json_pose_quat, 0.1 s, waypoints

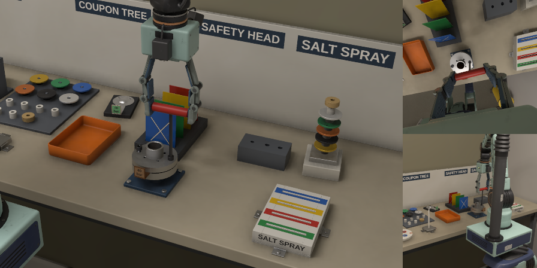R 405 -209 183, 1 -1 -100, 5 -100 1, 78. Base. Camera -572 -648 775, 80 30 -52, 37 -93 3
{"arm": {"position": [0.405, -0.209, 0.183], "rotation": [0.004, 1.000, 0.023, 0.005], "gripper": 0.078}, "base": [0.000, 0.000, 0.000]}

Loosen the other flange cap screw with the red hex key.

{"arm": {"rotation": [0.002, 0.947, 0.322, 0.005], "gripper": 0.068}, "base": [0.001, 0.000, 0.001]}
